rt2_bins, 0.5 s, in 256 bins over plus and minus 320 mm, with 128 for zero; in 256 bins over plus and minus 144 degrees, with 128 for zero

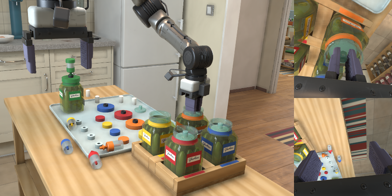R 518 10 1190, 0 0 -100, 0 -100 0, 94. L 328 494 961, 0 0 -100, -26 97 0, 14. Base. Camera 1127 -144 1330, -82 47 -32, 49 87 4

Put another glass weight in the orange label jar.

0 128 128 128 128 128 128 0 128 128 127 128 128 128 175 128 128 128
